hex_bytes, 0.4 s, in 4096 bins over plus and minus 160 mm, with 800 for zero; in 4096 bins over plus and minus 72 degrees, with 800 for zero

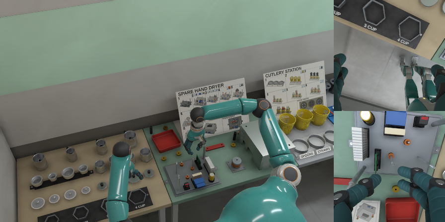R 126 1324 1156, -2 100 -2, -90 -3 -44, 25, tips 0 -21 145, 12 21 147, -12 20 147. L -185 1259 892, 0 100 0, 78 0 62, 126, tips 0 75 145, 12 -74 147, -12 -74 147. Base. Camera 2346, -1 68 74, 100 1 0

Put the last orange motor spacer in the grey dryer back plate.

6D44E771C8097E5C72CD5800800800800800800800800800800800800800800800000800800800800800800800800800800800800
